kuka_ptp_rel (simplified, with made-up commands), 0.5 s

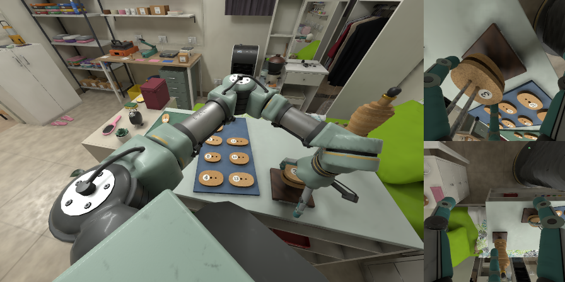R joints 143 43 -118 71 -119 148 54, 465 -369 431, 0 0 -100, 0 100 0, 142, tips 0 -82 147, 71 41 147, -71 41 147. L joints 94 11 -94 109 -141 115 -100, 466 7 103, 27 12 -96, -89 -34 -30, 142, tips 0 112 126, 67 -34 144, -52 -30 146. Torso joints 305. Base. Head 43 45. Camera 86 54 542, 51 48 -71, 68 -73 0

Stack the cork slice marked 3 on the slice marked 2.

R: PTP_REL {A1 -0.58, A2 0.56, A3 0.70, A4 0.93, A5 -0.01, A6 -0.54, A7 1.07}
L: PTP_REL {A1 -1.94, A2 0.04, A3 0.34, A4 -0.05, A5 -2.25, A6 0.83, A7 -0.53}
L: GRIP(133.2)
SET_torso({t1 4.6})
